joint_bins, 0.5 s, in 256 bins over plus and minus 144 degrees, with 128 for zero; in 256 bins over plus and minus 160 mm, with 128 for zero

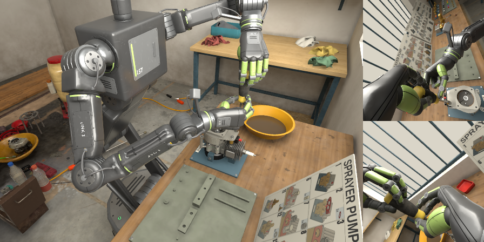R joints 22 32 -33 119 55 -26 79, 459 4 1083, 1 100 0, 100 -1 -2, 15, tips 17 30 123, 28 61 126, 3 60 125, -10 43 56, -22 42 51. L joints 108 34 -87 102 102 -62 8, 452 12 1151, 0 0 -100, -45 89 0, 18, tips 17 -31 124, 21 -61 124, 2 -66 125, -13 -60 122, -28 -62 109. Torso joints 452. Base. Camera 605 -639 1476, -40 70 -60, 87 48 -2

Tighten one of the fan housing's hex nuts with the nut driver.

135 134 121 125 144 134 119 0 128 129 127 128 128 128 128 128 128 128 128 128 128 128 128 130 128 126 130 125 129 136 7 128 128 128 128 128 128 128 128 128 128 128 128 128 128 128 129 128 128 128
